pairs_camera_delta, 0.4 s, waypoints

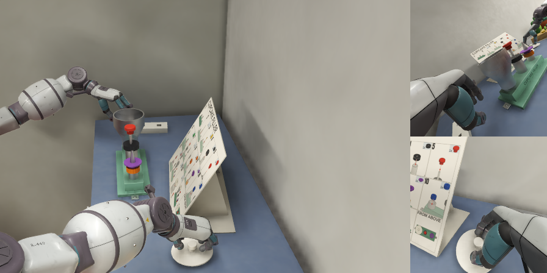R -40 312 1309, -8 63 77, 99 -4 14, 42, tips 22 27 153, 34 90 154, 9 90 155. L -352 -73 1900, 41 86 29, -86 26 43, 29, tips 22 -33 153, 34 -83 154, 9 -83 154. Base. Camera 914, 3 -89 -45

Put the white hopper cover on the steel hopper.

R: position x=+0 y=+1 z=+0 grip=-10 thumb thumb_x=+0 thumb_y=+6 thumb_z=+0 index index_x=+0 index_y=-5 index_z=+1 middle middle_x=+0 middle_y=-5 middle_z=+0 | L: position x=+0 y=+0 z=+0 grip=-1 thumb thumb_x=+0 thumb_y=+1 thumb_z=+0 index index_x=+0 index_y=-1 index_z=+0 middle middle_x=+0 middle_y=+0 middle_z=+0 | base forward=+0 left=+0 turn_left=+0.0
